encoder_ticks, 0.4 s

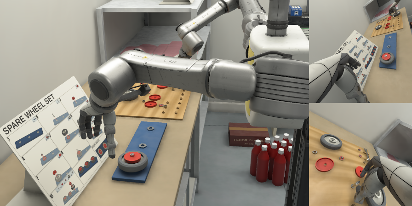R joints 95 104 -114 126 -129 54 -93, 466 -464 61, 0 0 -100, 87 -49 0, 16, tips 16 28 123, 18 74 124, 7 47 80, -11 44 71. L joints 57 111 -51 120 124 -51 -23, 501 442 231, 0 0 -100, -71 70 0, 104, tips 9 10 133, 25 -112 135, 6 -113 135, -11 -113 131. Torso joints 654. Base. Camera 186 1227 708, 20 -89 -41, -98 -20 -4
3125,3230,756,3476,582,2666,987,16,16,28,123,18,74,124,7,47,80,-11,44,71,2696,3315,1469,3415,3457,1467,1788,104,9,10,133,25,-112,135,6,-113,135,-11,-113,131,654,0,0,2048

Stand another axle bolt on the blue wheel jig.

3098,3213,750,3473,544,2648,1027,16,16,28,123,18,74,124,7,47,80,-11,44,71,2696,3315,1469,3416,3458,1468,1788,104,9,10,133,25,-112,135,6,-113,135,-11,-113,131,654,0,0,2048
